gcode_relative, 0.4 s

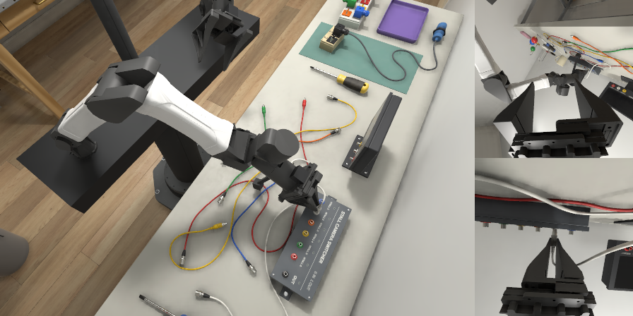R 660 -89 863, 92 6 -39, -6 100 0, 10. L 250 65 982, 53 -79 -31, 53 60 -60, 75. Camera 653 -348 1511, -30 36 -88, 81 58 -4

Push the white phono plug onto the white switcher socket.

T1 G91 G1 X0.3 Y0.0 Z-3.2 A-0.1 B0.8 C0.0 S0.0
